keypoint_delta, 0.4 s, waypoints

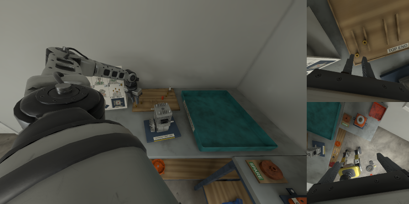R 370 10 -65, 0 100 0, 60 0 -80, 110. L -128 486 545, 4 100 7, 87 0 -49, 25. Base. Head 53 42. Camera 550, 0 67 74, 100 0 0

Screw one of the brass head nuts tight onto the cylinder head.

L497530499501500497502500500 B500500500
